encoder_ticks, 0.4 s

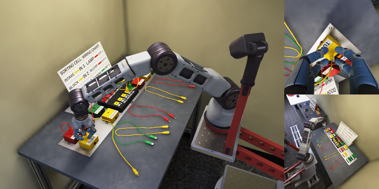R joints -40 49 68 -14 61 5, 879 415 89, 16 -14 -98, 75 66 3, 16, tips 18 -15 147, 18 17 147, -18 16 147, -18 -16 147. Torso joints 345. Base. Camera 270 1028 930, 35 -72 -60, -91 -42 -2
1592,2608,2824,1890,2747,2110,16,18,-15,147,18,17,147,-18,16,147,-18,-16,147,345,0,0,2048

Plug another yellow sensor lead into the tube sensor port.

1592,2608,2824,1890,2747,2110,0,18,-7,147,18,8,147,-18,7,147,-18,-8,147,345,0,0,2048
